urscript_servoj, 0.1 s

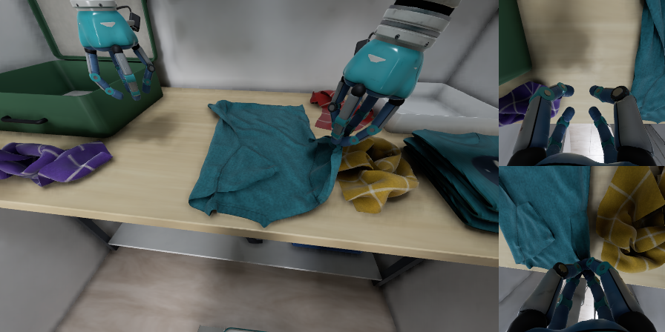R joints 70 46 -71 107 -98 76 31, 423 -119 912, 0 19 -98, -73 -67 -13, 0, tips 0 -3 122, 7 0 124, 0 10 124, -6 0 126. L joints 69 55 -65 87 -96 88 -2, 519 285 938, 0 0 -100, 69 -73 0, 36, tips 0 24 123, 25 0 123, 0 -25 123, -25 0 123. Torso joints 470. Base. Head 5 42. Camera 160 7 1069, 74 7 -67, 9 -100 0
servoj([1.2138, 0.8051, -1.2367, 1.8692, -1.7128, 1.3286, 0.5345]) # right
rq_move(255) # right
set_thumb([0.000, -0.003, 0.122]) # right
set_index([0.007, 0.000, 0.124]) # right
set_middle([0.000, 0.010, 0.124]) # right
set_ring([-0.006, 0.000, 0.126]) # right
servoj([1.2014, 0.9590, -1.1270, 1.5104, -1.6757, 1.5295, -0.0396]) # left
rq_move(182) # left
set_thumb([0.000, 0.024, 0.123]) # left
set_index([0.025, 0.000, 0.123]) # left
set_middle([0.000, -0.025, 0.123]) # left
set_ring([-0.025, 0.000, 0.123]) # left
set_torso([0.470])
set_base([0.000, 0.000, 0.0000])
set_head([0.0888, 0.7320])

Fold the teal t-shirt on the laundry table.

servoj([1.2623, 0.7088, -1.2471, 1.8113, -1.7166, 1.3633, 0.5825]) # right
set_thumb([0.000, 0.023, 0.100]) # right
set_index([-0.031, 0.000, 0.087]) # right
set_middle([0.000, -0.030, 0.086]) # right
set_ring([0.035, 0.000, 0.084]) # right
rq_move(183) # left
set_base([0.000, 0.000, 0.0006])
set_head([0.0878, 0.7300])
